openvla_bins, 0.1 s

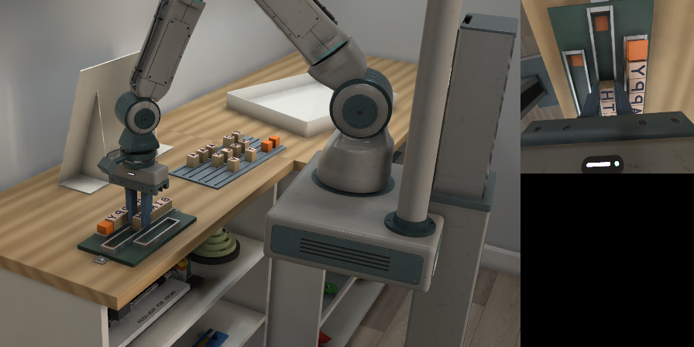R -241 90 1426, -6 91 40, -89 -23 39, 21. Base. Camera 1505, 5 -91 -40

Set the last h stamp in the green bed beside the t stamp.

128 129 128 128 128 128 78 128 128 128
